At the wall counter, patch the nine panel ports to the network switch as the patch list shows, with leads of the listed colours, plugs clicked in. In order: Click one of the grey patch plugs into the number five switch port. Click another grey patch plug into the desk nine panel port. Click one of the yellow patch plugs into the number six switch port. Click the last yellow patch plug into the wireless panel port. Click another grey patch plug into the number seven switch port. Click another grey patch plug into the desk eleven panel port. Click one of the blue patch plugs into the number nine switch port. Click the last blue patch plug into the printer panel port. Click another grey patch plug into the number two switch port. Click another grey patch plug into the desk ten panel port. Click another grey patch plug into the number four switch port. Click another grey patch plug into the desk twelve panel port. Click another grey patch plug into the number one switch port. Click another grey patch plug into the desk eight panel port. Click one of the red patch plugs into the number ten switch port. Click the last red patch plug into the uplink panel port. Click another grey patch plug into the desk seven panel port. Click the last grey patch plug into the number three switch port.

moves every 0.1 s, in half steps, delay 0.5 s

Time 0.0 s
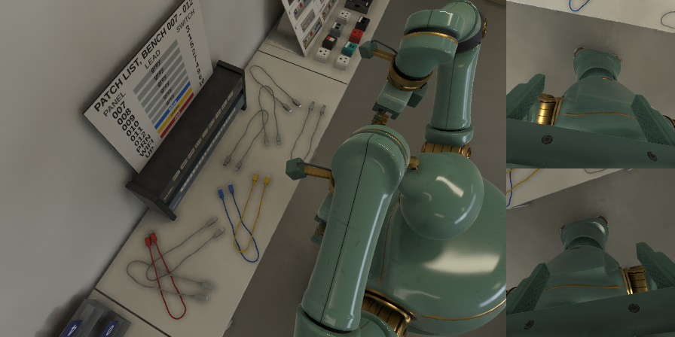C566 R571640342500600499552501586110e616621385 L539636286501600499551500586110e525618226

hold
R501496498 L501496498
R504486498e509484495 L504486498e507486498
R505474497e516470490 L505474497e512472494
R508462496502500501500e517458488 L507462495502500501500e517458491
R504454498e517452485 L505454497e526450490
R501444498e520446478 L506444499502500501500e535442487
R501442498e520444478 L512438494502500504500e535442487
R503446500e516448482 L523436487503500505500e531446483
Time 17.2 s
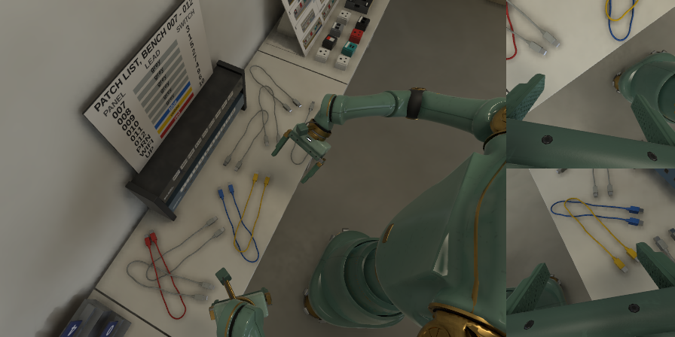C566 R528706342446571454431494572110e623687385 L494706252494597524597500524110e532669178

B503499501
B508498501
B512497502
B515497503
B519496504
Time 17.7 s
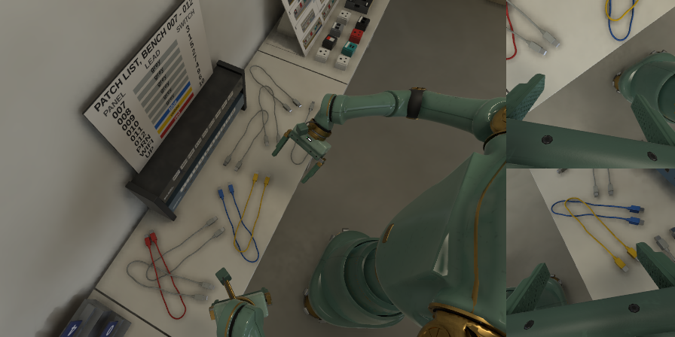C566 R528707342447571454431495572110e624687385 L494706252494597524597500524110e532669178

B522495504
B525494505
B527493505
B529493505
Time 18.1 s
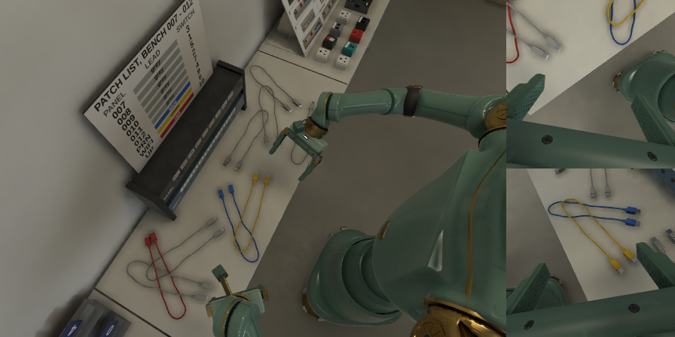C566 R525707344447571453430495572110e621687387 L491706254494597524597500525110e530669179

B530493505
B531493506
B531493506
B529493506
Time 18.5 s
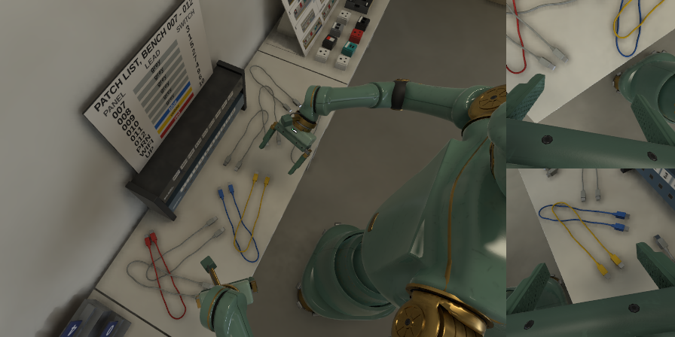C566 R517706350447571453429495571110e613687394 L484706259494597524597500526110e525669184

B528493505
B526494505
B524494504
B521495504
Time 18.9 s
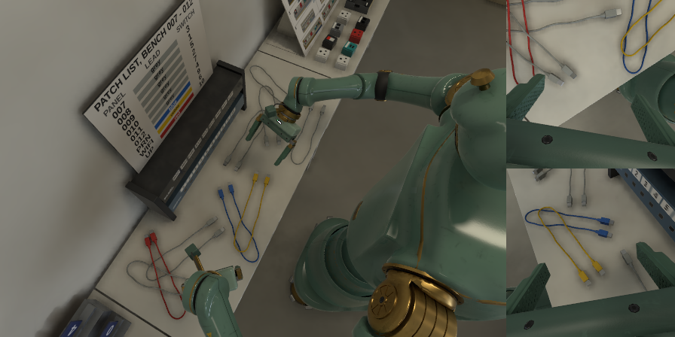C566 R507706357448571452428495569110e602687402 L475706266493597523596500527110e517669192

B518496503
R501498498 B514497503
B510498502
B505499501
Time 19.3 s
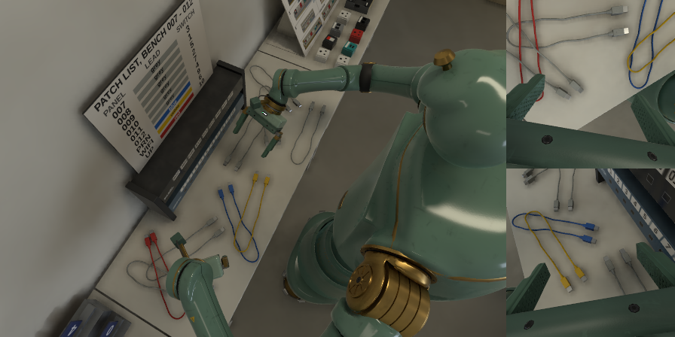C566 R497707363449571451427495568110e592687410 L467706272493597523596500529110e510669198

hold
hold
hold
hold
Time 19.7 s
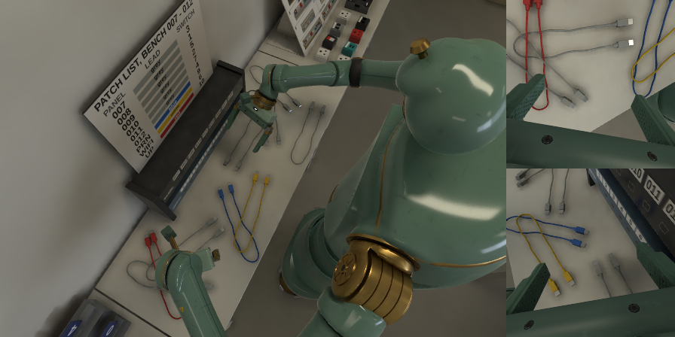C566 R491707367449571450427495568110e585687415 L462706275493597523595500530110e505669203

R484540508500500500460
R469582517500500500460
R461602520500500500460
R464600520500502500460
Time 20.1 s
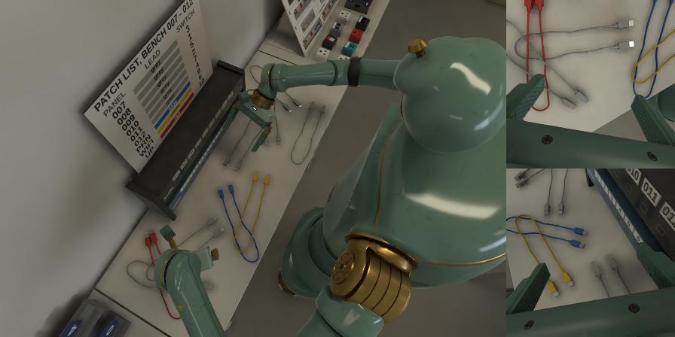C566 R490706367449571451427495568110e583687416 L462706276493597523595500530110e504669204

R472594516500502500463
R483584509
R491552505
hold
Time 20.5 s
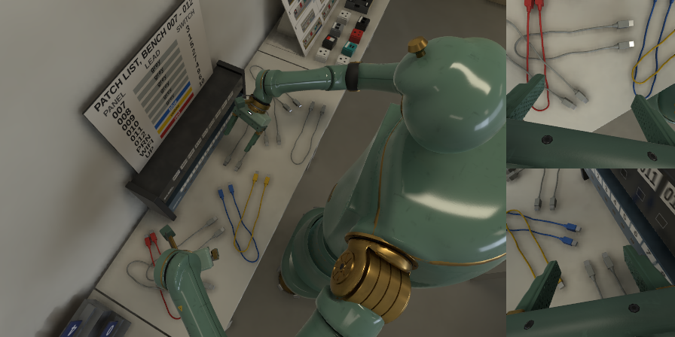C566 R486717370450571450426495567070e583690414 L462706276493597523595500530110e504669203

hold
hold
R493514492500508503500
R487530487502514504500
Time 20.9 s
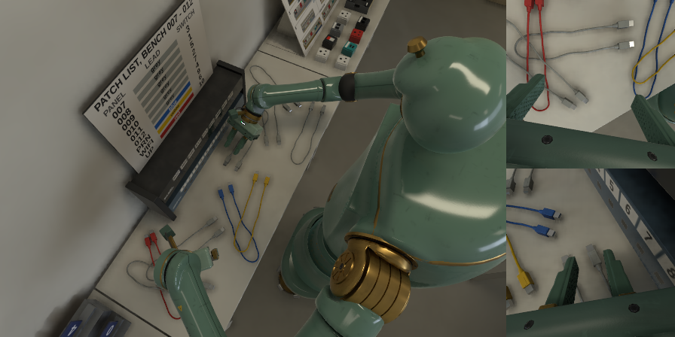C566 R481736373450571450427496568033e580694407 L462706276493597523595500530110e504669203

R487534485503514502500
R489530489502510501500
R492528491
R494524495
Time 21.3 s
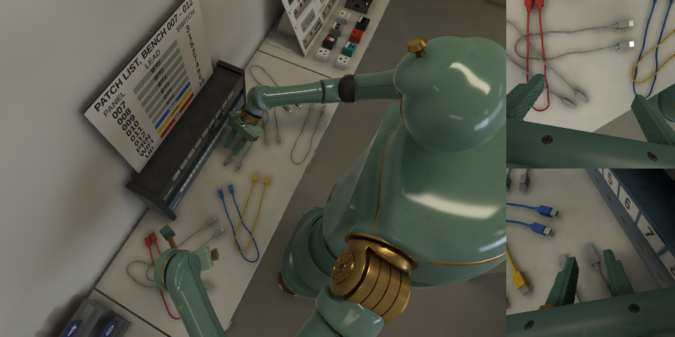C566 R481736373449571451427495568033e580695406 L462706276493597523595500530110e504669203

R498514499502500501500
hold
hold
R500498500500500500467
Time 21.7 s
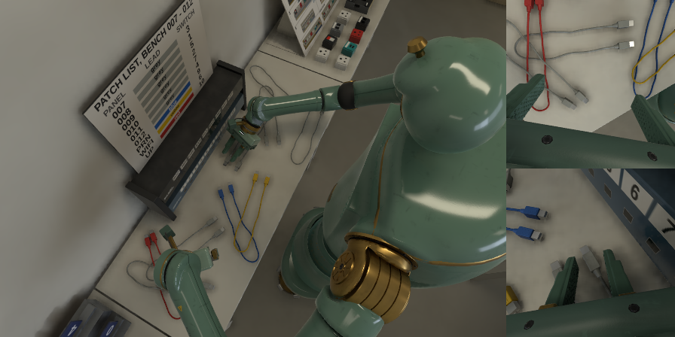C566 R478744370444570456433493574033e580698401 L462706276493597523595500530110e504669203

hold
hold
hold
hold
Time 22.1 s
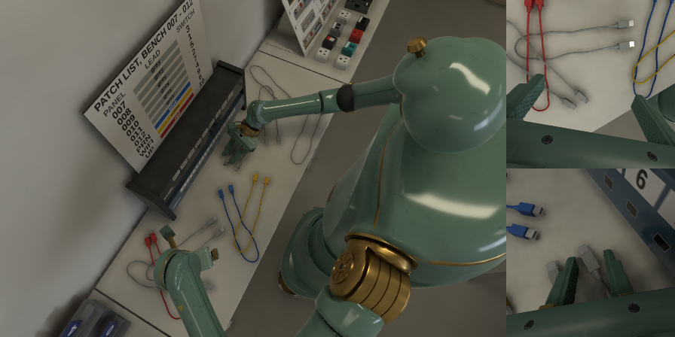C566 R477746370444570457433492574033e579699399 L462706276493597523595500530110e504669203

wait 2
Re496488518
Re492476532
Re489470537
R502494501500502500500e493472535
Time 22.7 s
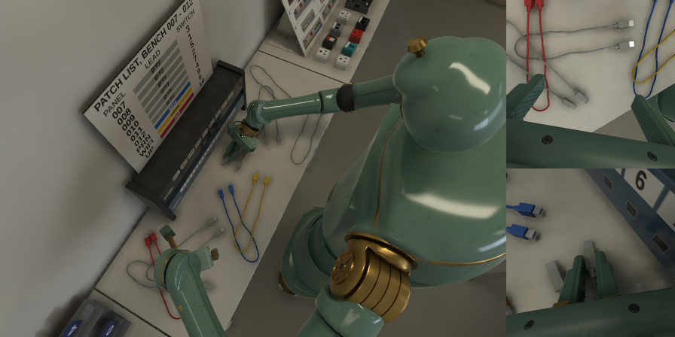C566 R477746370444570457433493574014e579698399 L462706276493597523595500530110e504669203

R502468501500514500500e505482529
R500446497500526500500
R499450492498534499500
R499466489498538499500
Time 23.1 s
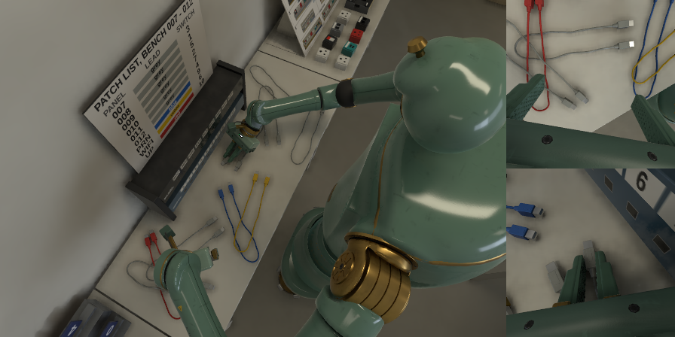C566 R477746370444570457434492574014e578696402 L462706276493597523595500530110e504669203

R497476488498540499500
R497478488498542499500
R496476486497542500500
R497474488497542500500
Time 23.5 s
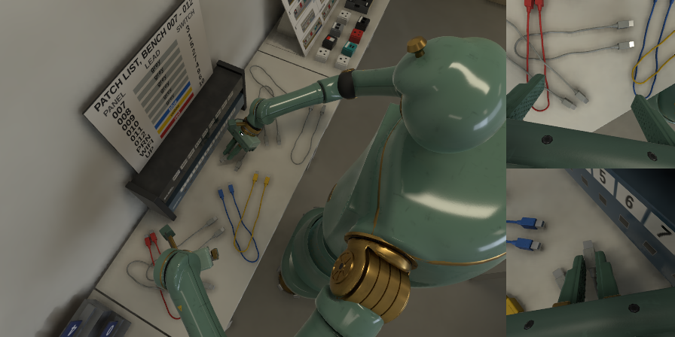C566 R477739369439570464443493582014e579692408 L462706276493597523595500530110e504669203

R496474489497540500500
R497476488497540500500
R498478486498540499500
R498478486498540499500
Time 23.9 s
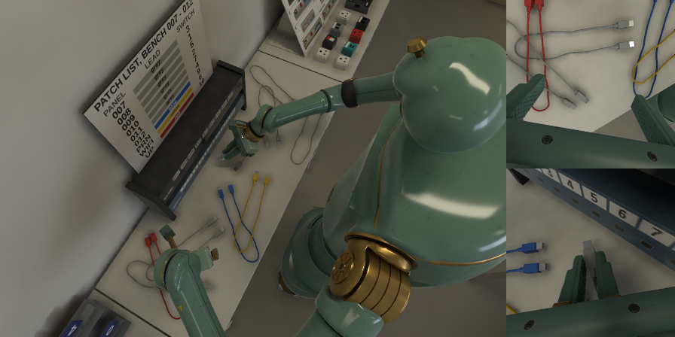C566 R477734367432571481468495595014e581697403 L462706276493597523595500530110e504669203

R496476486497540500500
R496476486497542500500
R498478486497542500500
R498484486498540499500
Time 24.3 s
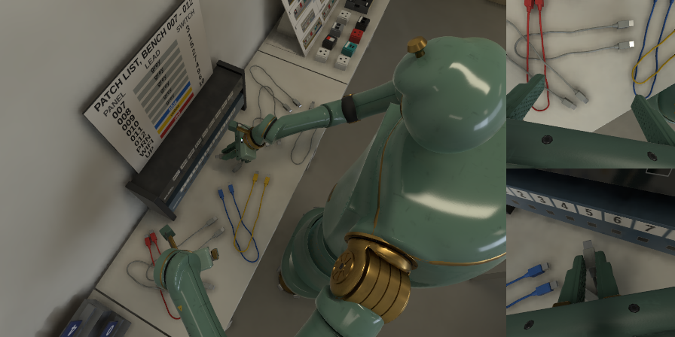C566 R476729364429570500496497600014e581703392 L462706276493597523595500530110e504669203

R497500488500534500500e480496451
R493520492500526500500e483494474
R485536503500514500500e487492494
R478542508e487492507
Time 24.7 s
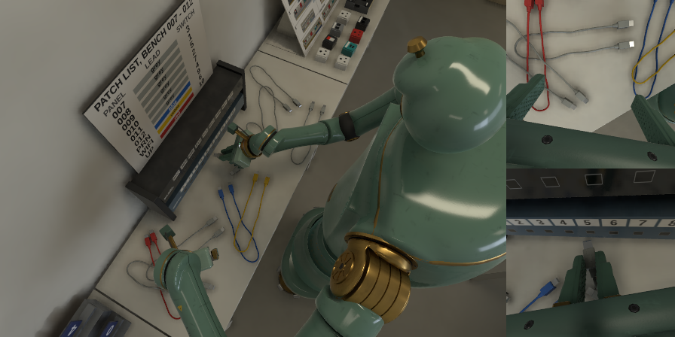C566 R475724362431570519525499597014e578706377 L462706276493597523595500530110e504669203

R485528509
hold
R501500498
hold
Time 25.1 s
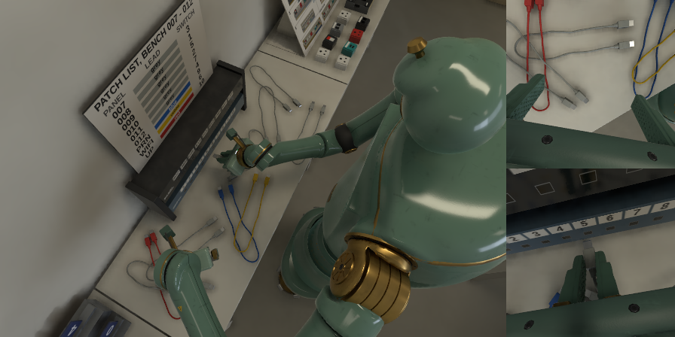C566 R474726360437570533546500589014e574706366 L462706276493597523595500530110e504669203

hold
hold
R499500502
R495500503
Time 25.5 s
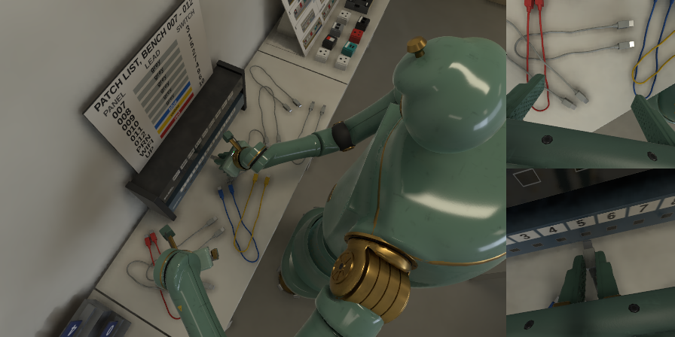C566 R471730362437571533547500588014e572705367 L462706276493597523595500530110e504669203

R491500505500502500500
R491500505
R491498505
R491498505
R491498505
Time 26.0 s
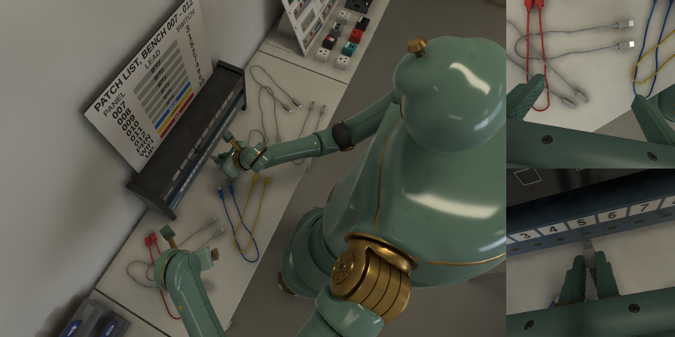C566 R471731362437571533546500589014e572705367 L462706276493597523595500530110e504669203

R491500505
R491500505
R489500507
R487500507
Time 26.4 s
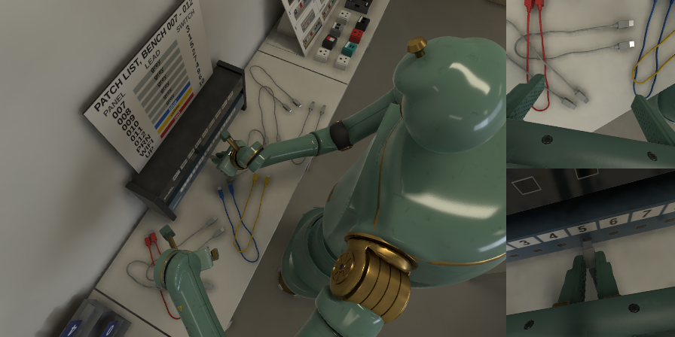C566 R469731363438571534547500588014e570704367 L462706276493597523595500530110e504669203

R487500507
R485500509
R483500509
hold
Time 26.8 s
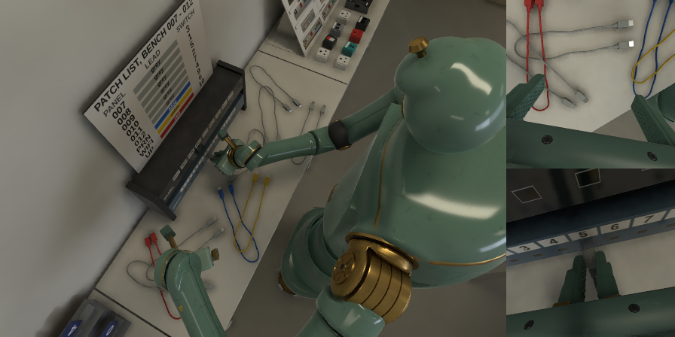C566 R468731364438571534547499588014e569703368 L462706276493597523595500530110e504669203

R496500502
R499500502
hold
hold
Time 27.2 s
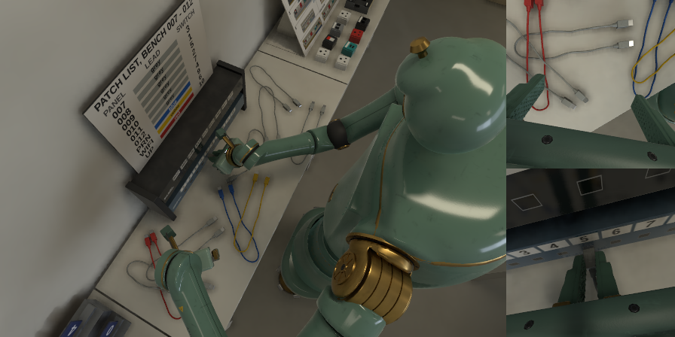C566 R466731364438571533547499588014e567702368 L462706275493597523595500530110e504669203

hold
R500500500
R503500500
hold
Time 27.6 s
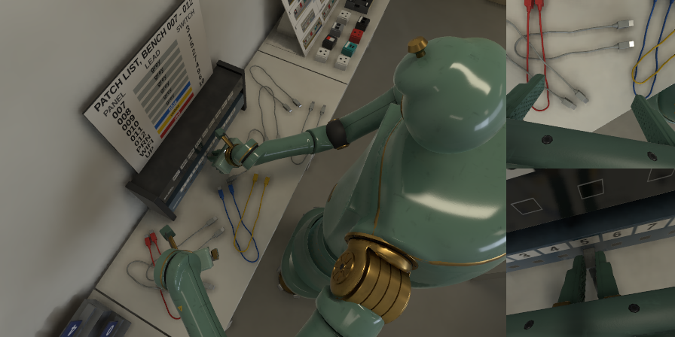C566 R466731365438571534547500588014e567702368 L462706276493597523595500530110e504669203

hold
hold
hold
R503498500500500500511
hold
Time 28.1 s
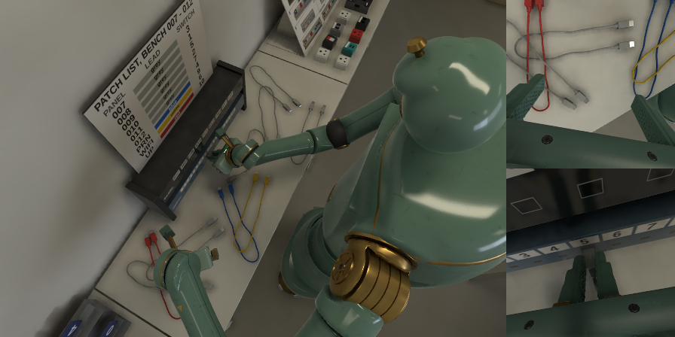C566 R466731365438571534547500588014e567702368 L461706276493597523595500530110e504669203

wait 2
R512486494500498500500
R531462483500496500500
R543452478500488500496e529516502
R542464479500474500500
